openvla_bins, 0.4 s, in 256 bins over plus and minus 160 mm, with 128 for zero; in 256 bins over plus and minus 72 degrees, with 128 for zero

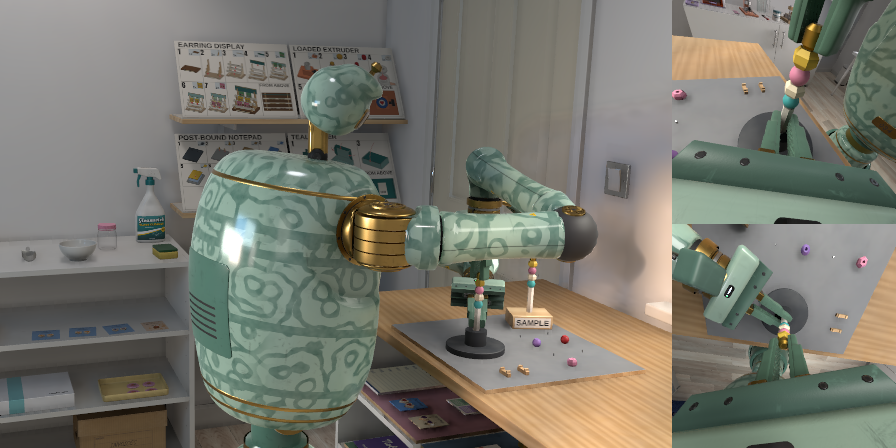R 289 99 1745, -3 98 18, 70 16 -70, 13. L 287 196 1768, -15 51 -85, -99 -6 14, 11. Base. Camera 590, 3 -98 -19

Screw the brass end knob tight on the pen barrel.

128 128 128 127 166 135 1 128 128 128 128 128 128 0 128 128 128
